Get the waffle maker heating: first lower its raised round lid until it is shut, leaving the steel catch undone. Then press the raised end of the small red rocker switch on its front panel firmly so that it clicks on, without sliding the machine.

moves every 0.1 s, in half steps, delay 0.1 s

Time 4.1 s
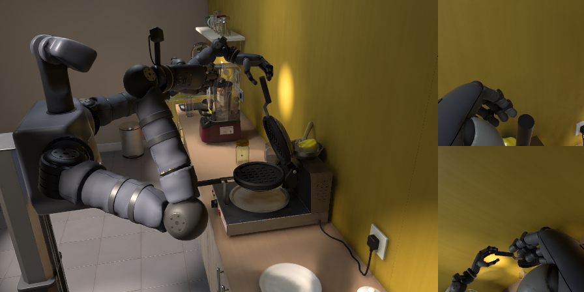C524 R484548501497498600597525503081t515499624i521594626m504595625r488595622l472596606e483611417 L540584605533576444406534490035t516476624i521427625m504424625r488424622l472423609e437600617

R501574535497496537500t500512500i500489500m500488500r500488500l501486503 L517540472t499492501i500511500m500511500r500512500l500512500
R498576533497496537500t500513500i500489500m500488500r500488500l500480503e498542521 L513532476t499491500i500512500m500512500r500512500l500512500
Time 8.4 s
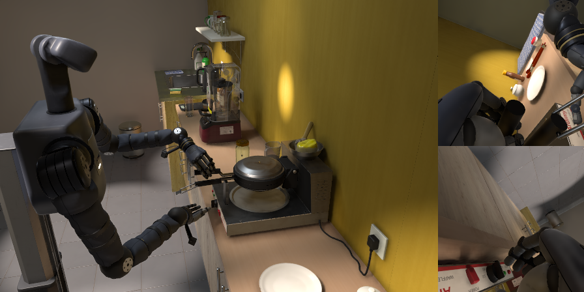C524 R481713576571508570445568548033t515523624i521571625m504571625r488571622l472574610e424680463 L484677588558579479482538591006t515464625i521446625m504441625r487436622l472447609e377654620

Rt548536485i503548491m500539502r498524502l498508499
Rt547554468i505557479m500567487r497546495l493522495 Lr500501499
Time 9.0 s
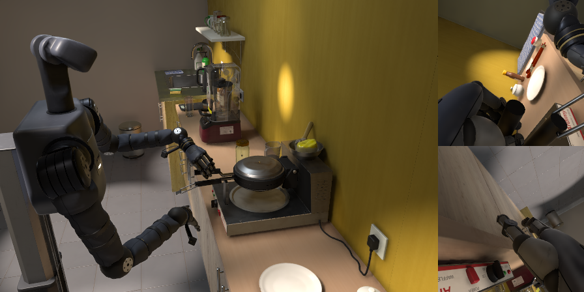C524 R481713576571508571445568548033t565597578i527641600m504649606r483635607l462613595e424680463 L484677588558579479482538591006t515464625i521446625m504441625r488436622l472447609e377654620

Rt497494505i493478519m500484511r500493505l499504496
Rt494479512i490445530m500430519r502456518l501485511
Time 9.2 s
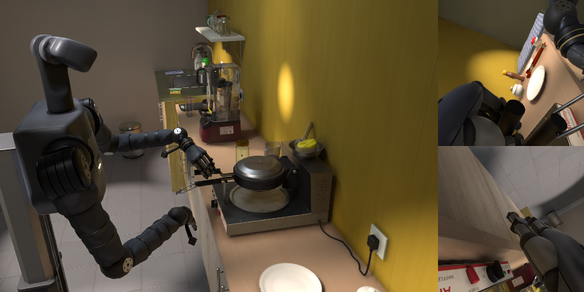C524 R481713576571508571445568548029t559601576i526641600m504650605r483639603l461620588e424680463 L484677588558579479482538591006t515464625i521446625m504441625r487436622l472447609e377654620

Rt484465511i492420523m501400487r505414498l509441513
Rt471456501i497430508m502417460r507415461l516422484
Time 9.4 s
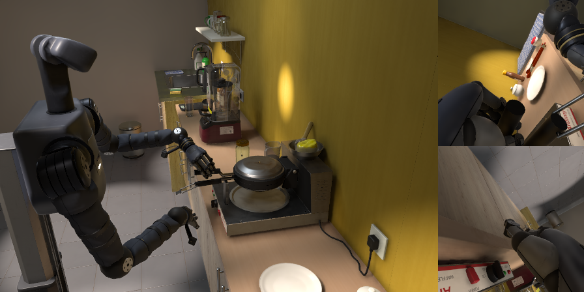C524 R481713576571508571445568548002t555589586i518606624m504606625r484611618l462611595e424680463 L484677588558579479482538591006t515464625i521446625m504441625r487436622l472447609e377654620

Rt472462494m501461456r505448450l513440462
Rt480475493i501485497l510477462
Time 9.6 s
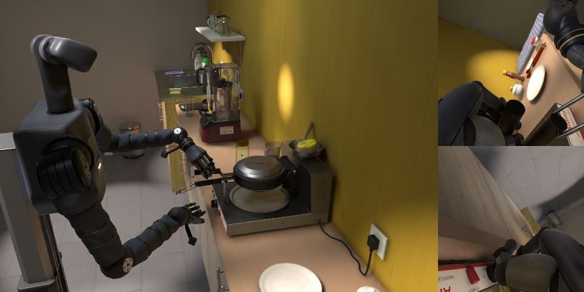C524 R481713576571508570445568548000t537563587i516558627m505547590r489545590l470548590e424680463 L484677588558579479482538591006t515464625i521446625m504441625r487436622l472447609e377654620

Rt490489496i500495499l504497484
Rt497497499i500498499m501500495r500500494l501500494
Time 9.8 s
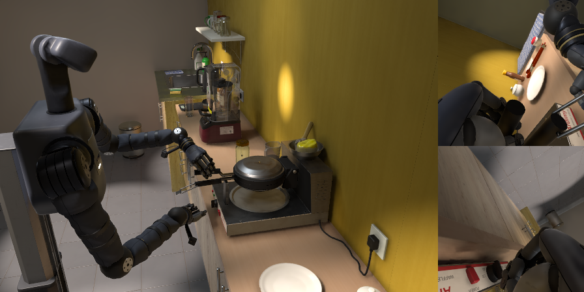C524 R481713576571508571445568548000t525546582i517551626m506544579r490540571l477539564e424680463 L484677588558579479482538591006t515464625i521446625m504441625r487436622l472447609e377654620

R506504506t498498499i500497499l500500496e513498502 Lt499504501i500495502m500497501r500497501l499496501
R517510511t498499499l500500497e534492506 L499498501t499521502i501476504m500483503r500482503l496482503
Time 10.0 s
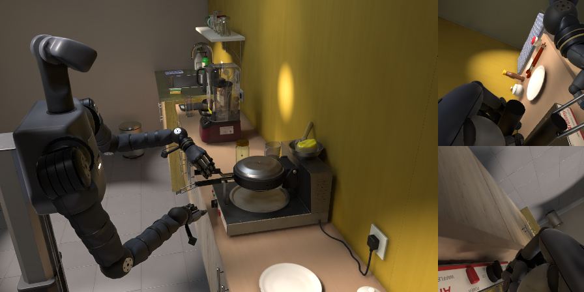C524 R481713576571508570445568548000t523545581i517549625m506544576r490540568l478539562e424680463 L484677588558579479482538591006t515464625i521446625m504441625r487436622l472447609e377654620

R527514516e548484509 Lt499541500i500458502m500462502r500472502l498461498
R530516519e558478513 L500498500t500542497i500456497m501459499r500469500l500459494
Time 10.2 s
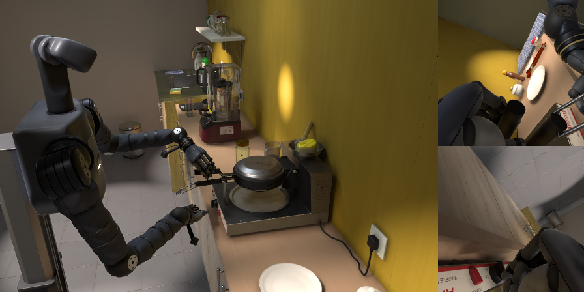C524 R484715578571507570445568548000t521544581i517548625m506544575r490540567l477539560e427679464 L484677589558579479482538591029t515475627i521431628m503431628r487425624l469436612e377654620

R531512517e555478513 L500496500t501529496r500479498
R528506512e544480510 L499494501m500486497r500484497l503487495
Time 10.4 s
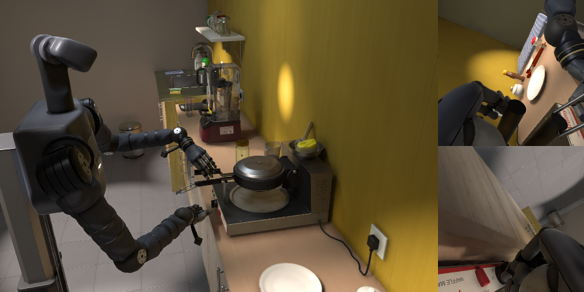C524 R487716580571507570445568548000t521544580i517548624m506544574r490540566l478539560e434677465 L484677589558579479482538591087t515504625i521401626m504402627r487405624l469406607e377654620

R521502507e534484509 L499492501m500495499l502492496
R517500503e527486504 L496490501
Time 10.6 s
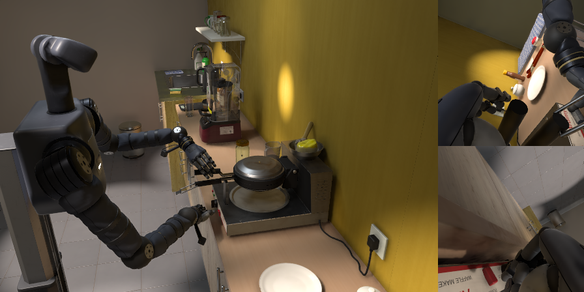C524 R490717581571507570445568548000t521544580i517548624m506544574r490540566l478539560e439674466 L484676589558579479482538591096t515512623i521395624m504395626r487397623l471399604e377654620

R514500500e524488502 L490482504
R513500502e524488502 L486472508
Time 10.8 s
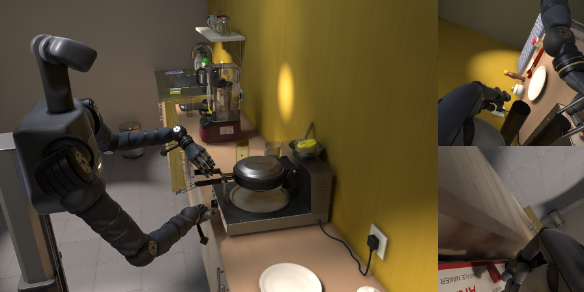C524 R492717581571507570445568548000t521544580i517548624m506544574r490540566l478539560e442673467 L483675589558579479482538591096t515512623i521394624m504394626r487394622l472396603e376653621

R514500503e523488503 L479460513
R518500502e524486504 L467448515
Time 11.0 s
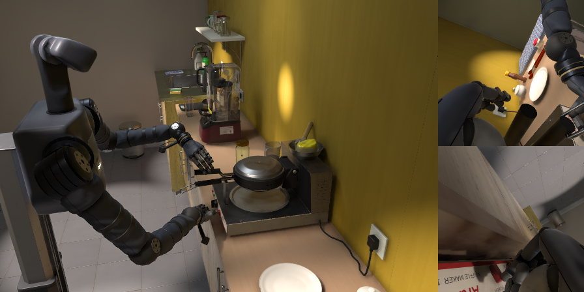C524 R492717582570508571445568548000t521544580i517548625m506544574r490540566l478539560e444672467 L481671590558579479482538591096t515512623i521394624m504394626r487394622l472396602e375652622

R521498502e521486504 L459440518
Re514490506 L456440518
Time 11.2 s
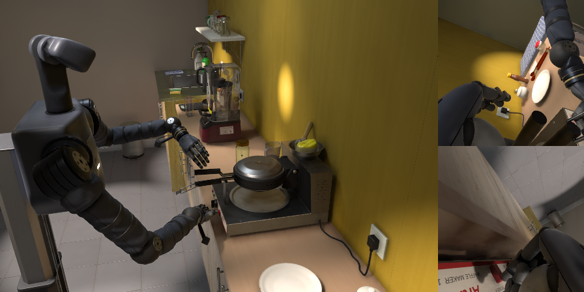C524 R493717581570508571444568548000t521544580i517549625m506544574r490540566l478539560e446671467 L477664592558578479482538591096t515512623i521394624m504394626r487394622l472396602e372648624

L459448515
R520500506 L465460512
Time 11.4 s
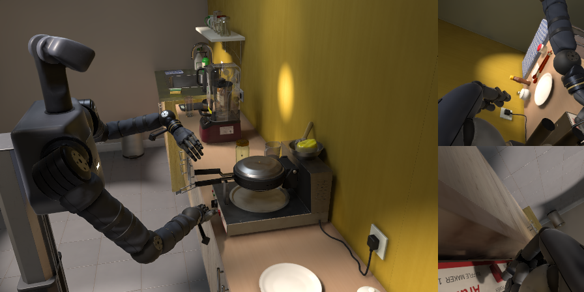C524 R493717581570508571444568548000t521544580i517549625m506544574r490540566l478539560e446670467 L471657594558578479482538591096t515512623i521394624m504394626r487394622l472396602e367644626

L479476510
L496492504
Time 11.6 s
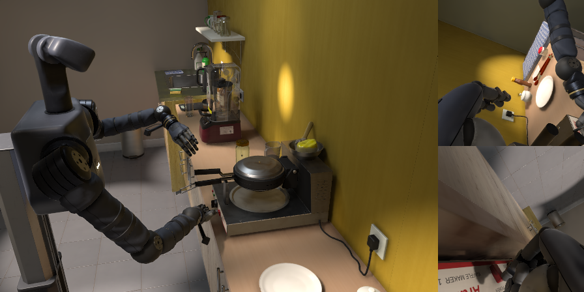C524 R493717581570508571444568548000t521544580i517549625m506544574r490540566l478539560e446670467 L467653595558578479482538591096t515512623i521394624m504394626r487394622l472396602e362641627

Ri500498499
hold
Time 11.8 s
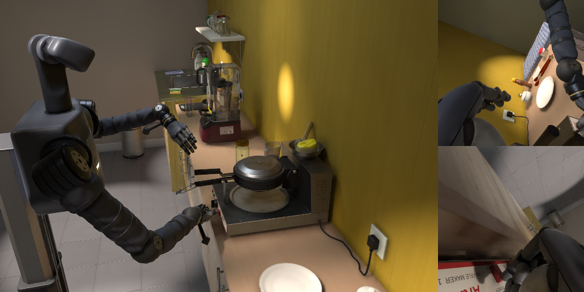C524 R493717581570508571444568547000t521544580i517549625m506544574r490540566l478539560e446670467 L466653595558578479482538591096t515512623i521394624m504394626r487394622l472396602e361640627

Ri501497499
L506502503
hold
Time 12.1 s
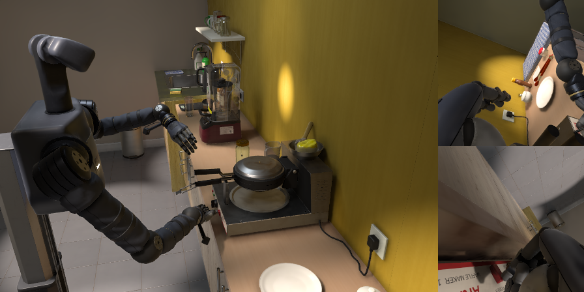C524 R492717582570508571444568547000t521544580i517548625m506544574r490540566l478539560e446670467 L466653595558578479482538591096t515512623i521394624m504394626r487394622l472396602e361640627

L508504506
R521498502 L511506506
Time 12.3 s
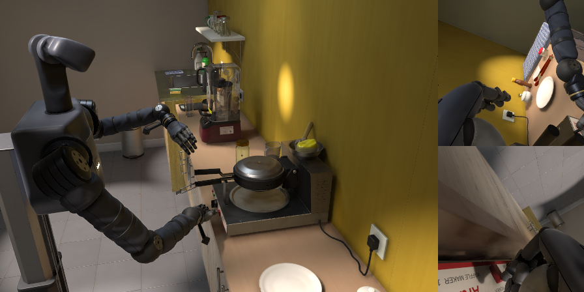C524 R492717582570508571444568547000t521544580i517548625m506544574r490540566l478539560e446670467 L466653595558578479482538591096t515512623i521394624m504394626r487394622l472396602e361640627

L510504504
hold
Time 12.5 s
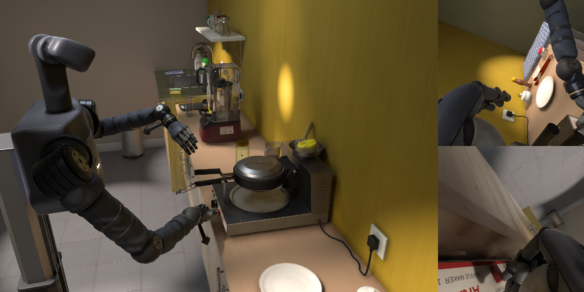C524 R493717581570508571444568547000t521544580i517549625m506544574r490540566l478539560e446670467 L467653595558578479482538591096t515512623i521394624m504394626r487394622l472396602e362640628

hold
R524498504i500496498
R525498506e520488506
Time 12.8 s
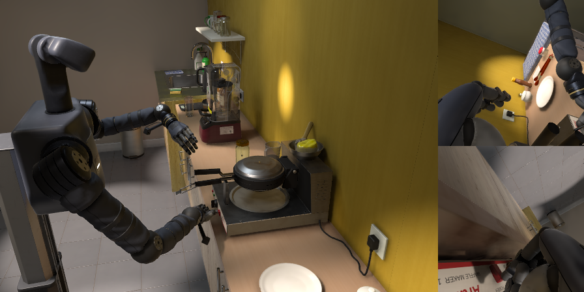C524 R493717581570508571444568547000t521544580i517549625m506544574r490540566l478539560e446670467 L467653596558578479482538591096t515512623i521394624m504394626r487394622l472396602e362640628

R528496506i500497499e525486506
R531494506i500499500e523486506
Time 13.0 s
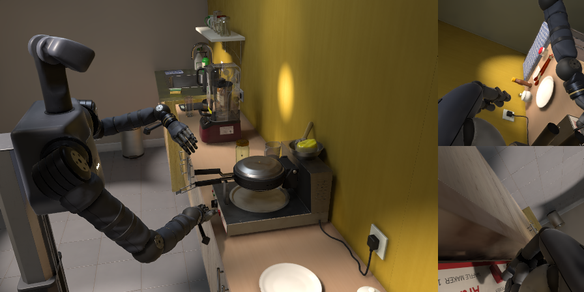C524 R493717582570508571444568547000t521544580i517549625m506544574r490540566l478539560e447670467 L467653595558578479482538591096t515512623i521394624m504394626r487394622l472396602e362640628

Re517486509
Ri501495498
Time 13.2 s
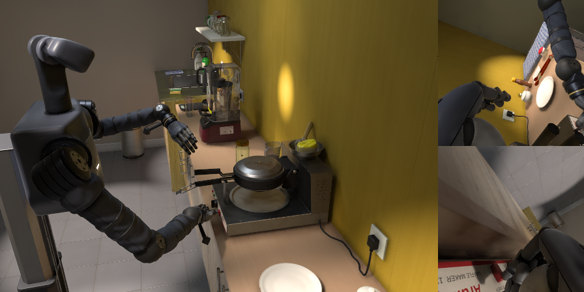C524 R493717581570508571444568547000t521544580i517550625m506544574r490540566l478539560e449669467 L467653595558578479482538591096t515512623i521394624m504394626r487394622l472396602e362641628

Ri501493497
hold
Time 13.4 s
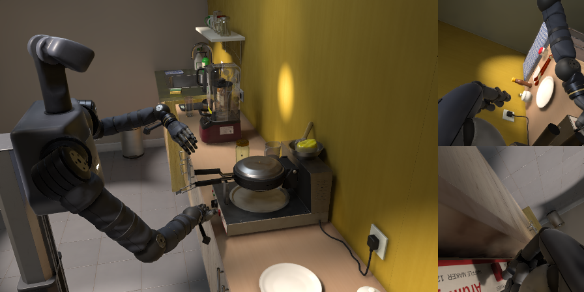C524 R493716581570508571444568547000t521544580i517550625m506544574r490540566l478539560e449669467 L467653595558578479482538591096t515512623i521394624m504394626r487394622l472396602e362640628

Ri501496498
R530500504i500498499
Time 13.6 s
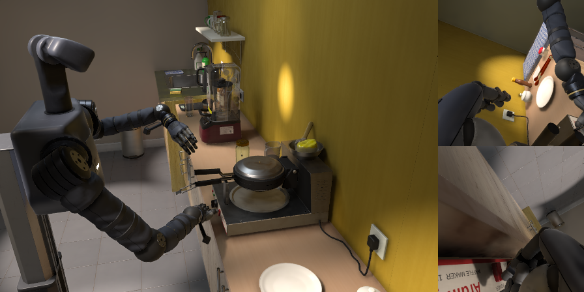C524 R493717582570508571444568547000t521544580i517549624m506544574r490540566l478539560e449669467 L467653596558578479482538591096t515512623i521394624m504394626r487394622l472396602e362640628

R530498504e517486509
R532498504i501492497e521484507
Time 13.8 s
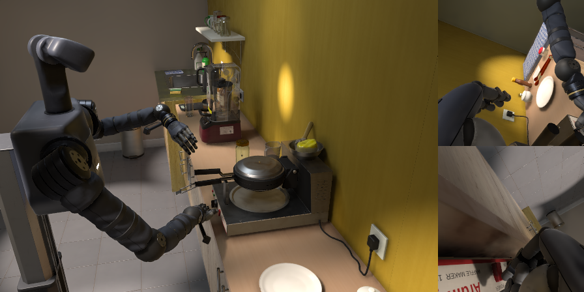C524 R493716582570508571444568547000t521544580i517549625m506544574r490540566l478539560e449669467 L467653595558578479482538591096t515512623i521394624m504394626r487394622l472396602e362640628

R534498506i502490496e521484510
Ri502489496e515488510
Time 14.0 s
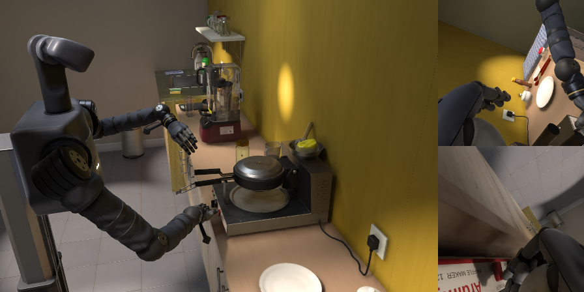C524 R493716582570508571444568547000t521544580i517550625m506544574r490540566l478539560e451668467 L467653595558578479482538591096t515512623i521394624m504394626r487394622l472396602e362640628

Ri502488495
Ri501492497
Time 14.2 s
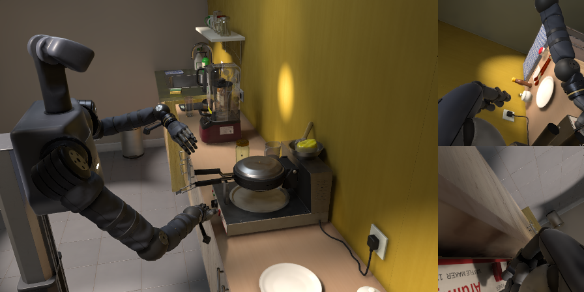C524 R493716582570509571443568547000t521544580i517549625m506544574r490540566l478539560e451667467 L466653596558578479482538591096t515512623i521394624m504394626r487394622l472396602e362640628

Ri502490496
R531496506i502489495
R516496502i502488495
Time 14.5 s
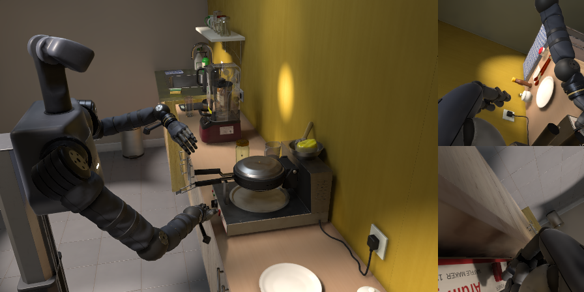C524 R493716582570509571443568547000t521544580i517549625m506544574r490540566l478539560e451667467 L466653595558578479482538591096t515512623i521394624m504394626r487394622l472396602e362640628

R494496494
R469494483i502489495
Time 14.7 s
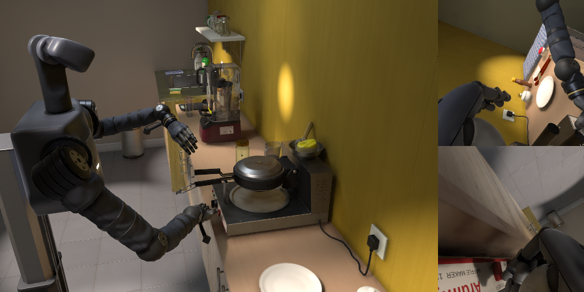C524 R493716582570508571444568547000t521544580i517548624m506544574r490540566l478539560e450668466 L467653596558578479482538591096t515512623i521394624m504394626r487394622l472396602e362641628

R445490473i500498499e444538463
R439484464i499506503e445534456
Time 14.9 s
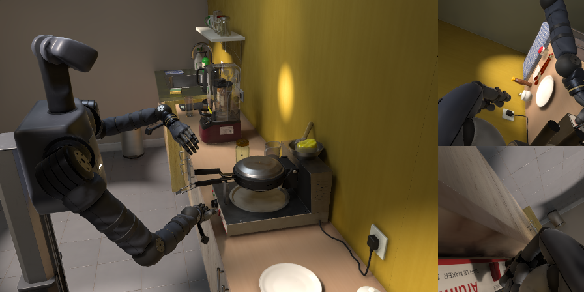C524 R491716580570508571444568548000t521544580i519538620m506544574r490540566l478539560e445672464 L468654596558579478482538591096t515512623i521394624m504394626r487394622l472396602e362640628

R445480461i498509504e449528454 L494498497
R456484467i499508503e458520460
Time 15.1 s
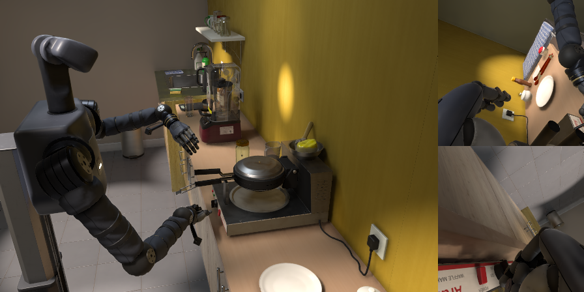C524 R484714576570508571445568548000t521544580i519540621m506544574r490540566l478539560e439676459 L468653596558579479482538591096t515512623i521394624m504394626r487394622l472396602e362641628

R475488474i500503501e471512470
R489492486e485506484
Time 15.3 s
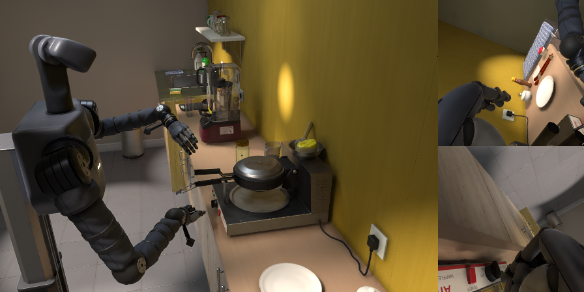C524 R478712572570508571445568548000t521544580i518546624m506544574r490540566l478539560e435678454 L467653596558579479482538591096t515512623i521394624m504394626r487394622l472396602e362641628

Re496502496
hold
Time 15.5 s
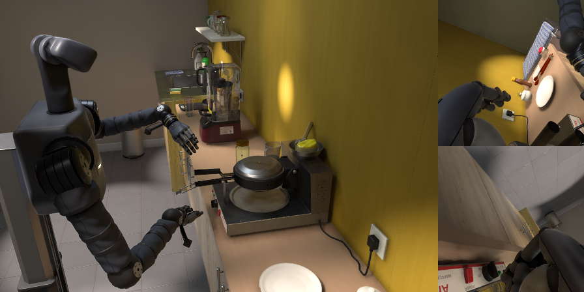C524 R477711571570508571445568548000t521544580i518546624m506544574r490540566l478539560e433679452 L468653596558579479482538591096t515512623i521394624m504394626r487394622l472396602e362641628

hold
Rt500500502i499505501
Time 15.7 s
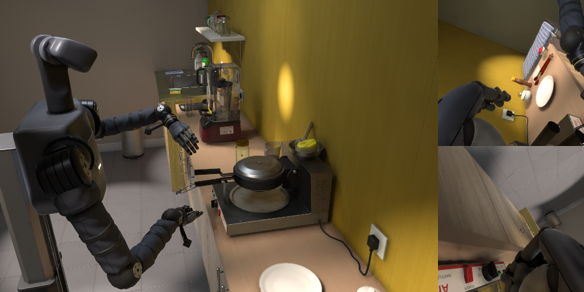C524 R477711570571508570445568548000t521544580i518546624m506544574r490540566l478539560e433679452 L468653596558579479482538591096t515512623i521394624m504394626r487394622l472396602e362641628

Rt499499516i498518504m499500511r500499505l500499501 L500500500
Rt497482538i498538505m498509532r500501524l501497514
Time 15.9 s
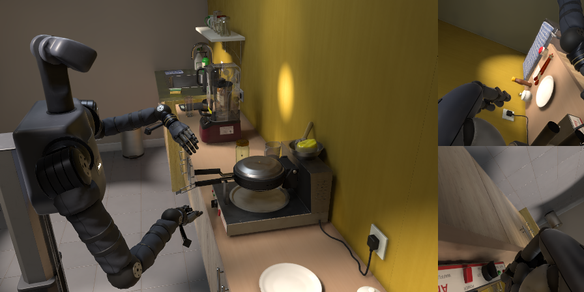C524 R477711571571508570445568548000t521544580i518546624m506544574r490540566l478539560e433679452 L468653596558579479482538591096t515512623i521394624m504394626r487394622l472396602e362641628

Rt494454541i501546502m498537547r498527550l499510539
Rt496449527i503545497m498560538r498555550l494543547
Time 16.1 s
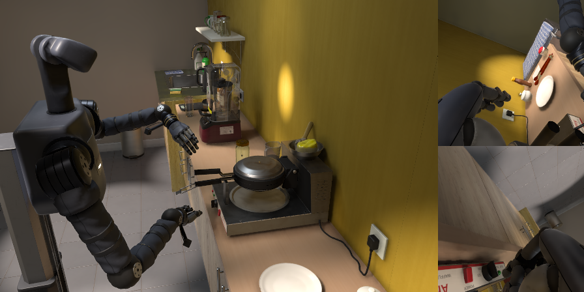C524 R477711571571508570445568548000t520542598i516561628m506544588r490539574l478537563e433679452 L468653596558579479482538591096t515512623i521394624m504394626r487394622l472396602e362641628

Rt498461507i505527495m499553518r497563529l493563529
Rt500482498i503514496r500543505l495554504
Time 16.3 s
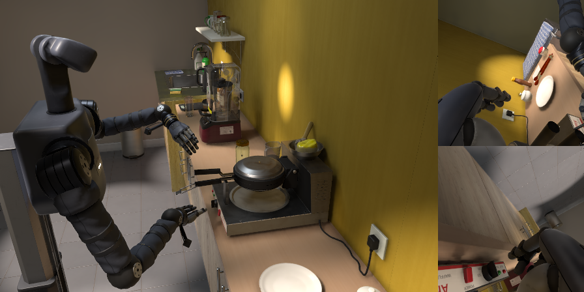C524 R477711571571508570445568548063t516506625i518592628m504576623r488562616l476548599e433679452 L468653596558579479482538591096t515512623i521394624m504394626r487394622l472396602e362641628

Rt500493498i502506498r500519497l499527493
Rl501510495
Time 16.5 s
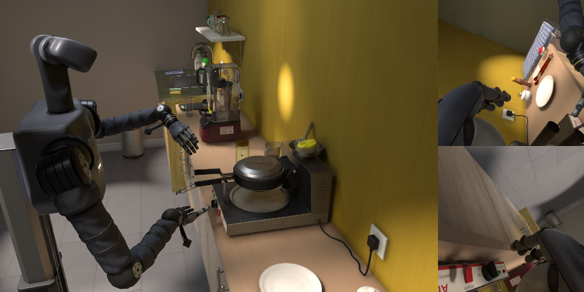C524 R477711571571508570445568548096t515491624i520601626m504604626r487600623l471594607e433679452 L468653596558579479482538591096t515512623i521394624m504394626r487394622l472396602e362641628

hold
Rr500501500
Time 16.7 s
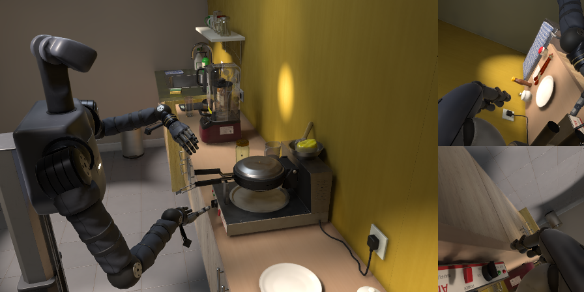C524 R477711571571508570445568548096t516488623i521602625m504606625r487606621l472600605e433679452 L468653596558579479482538591096t515512623i521394624m504394626r487394622l472396602e362641628

hold
hold
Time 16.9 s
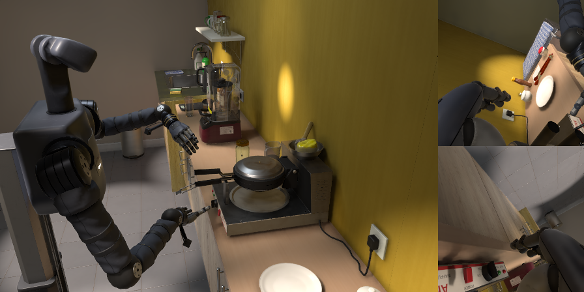C524 R477711571571508570445568548096t515488623i521602625m504606625r487606621l472604603e433679452 L468653596558579479482538591096t515512623i521394624m504394626r487394622l472396602e362641628

hold
hold
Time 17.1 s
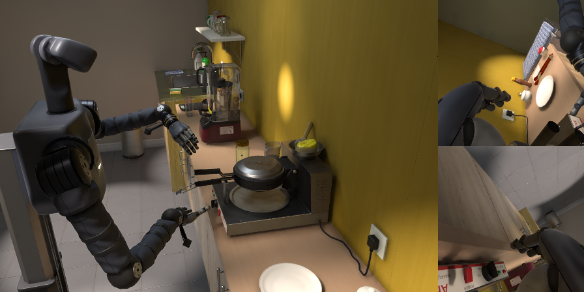C524 R477711571571508570445568548096t516488623i521602625m504606625r487607621l472604602e433679452 L468653596558579479482538591096t515512623i521394624m504394626r487394622l472396602e362641628

hold
hold
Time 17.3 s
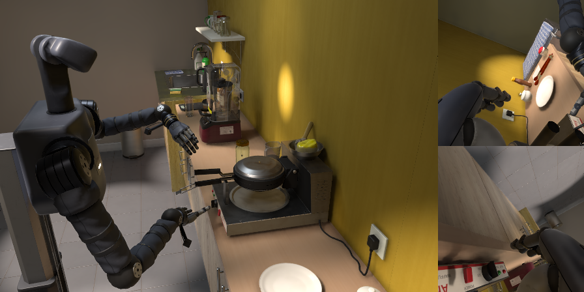C524 R477711571571508570445568548096t516488623i521602625m504606625r487607621l472604602e433679452 L468653596558579479482538591096t515512623i521394624m504394626r487394622l472396602e362641628

hold
hold
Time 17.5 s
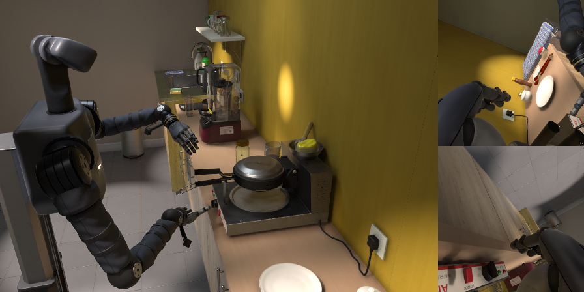C524 R477711571571508570445568548096t516488623i521602625m504606625r487607621l472604602e433679452 L468653596558579479482538591096t515512623i521394624m504394626r487394622l472396602e362641628

done
